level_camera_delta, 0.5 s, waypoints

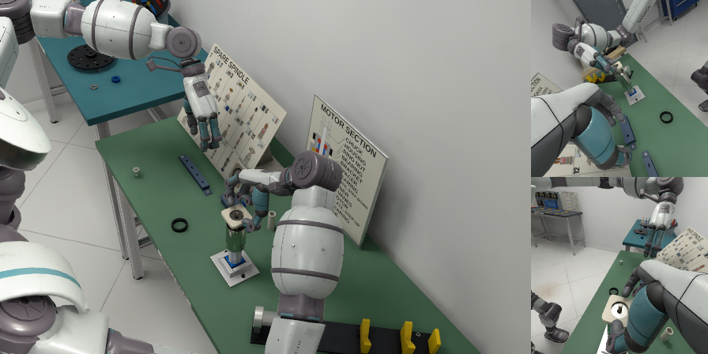R -5 936 811, -38 90 -23, -54 -1 84, 31, tips 24 23 136, 25 93 136, 9 56 79. L -116 922 1076, 0 100 -1, -56 0 83, 54, tips 22 -21 153, 33 -95 155, 9 -95 155. Base. Camera 1143, 5 70 71, 100 -7 0

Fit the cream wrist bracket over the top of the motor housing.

R500508500500500500485t500506499i501495499m500500500 L500500500500500500499t500500500i500500500m500500500 B500500500
